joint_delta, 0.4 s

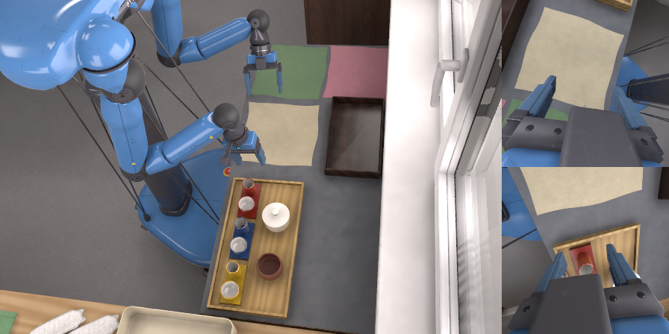R joints -20 -19 138 -3 -110 -69, 314 -143 122, 16 0 -99, 99 -4 16, 68. L joints 11 -19 131 38 -110 -80, 318 132 125, 7 -57 -82, -99 -12 0, 94. Torso joints 641. Base. Camera 648 -970 1479, -20 50 -84, 98 16 -14

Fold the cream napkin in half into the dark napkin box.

R510497501504503492500 L491499503497503507500 B500554501
